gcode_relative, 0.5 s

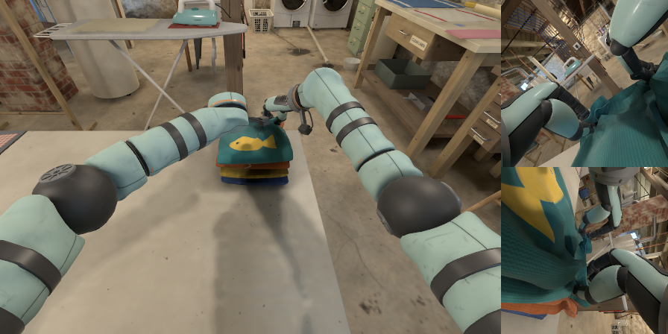R 795 -66 82, 42 -3 -91, 42 89 17, 1, tips 16 31 104, 18 47 105, 4 43 106. L 802 46 82, 42 -3 -90, -89 -19 -41, 1, tips 9 -29 104, 15 -41 105, 4 -44 106. Base. Head 0 28. Camera 227 0 450, 72 0 -70, 0 -100 0

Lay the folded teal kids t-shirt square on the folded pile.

T1 G91 G1 X-1.8 Y-2.8 Z-0.6 A0.0 B0.0 C0.0 S28.2
T1 M100 (thumb) -2.5 -33.8 8.0
T1 M100 (index) 0.9 25.4 4.9
T1 M100 (middle) -0.4 25.8 3.6
T2 G91 G1 X2.5 Y0.3 Z0.5 A0.0 B0.0 C0.0 S27.7
T2 M100 (thumb) -1.5 32.3 8.1
T2 M100 (index) 0.7 -32.0 6.6
T2 M100 (middle) -0.4 -26.8 4.3
